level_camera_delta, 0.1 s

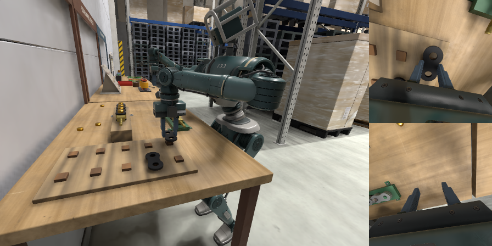R -213 143 1230, 0 100 -1, -28 1 96, 55. L -48 252 589, 1 100 1, 94 -1 34, 34. Base. Camera 307, 1 33 94, 100 -4 0

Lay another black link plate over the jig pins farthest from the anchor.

R500500500 L497481535500500500466 B500500500
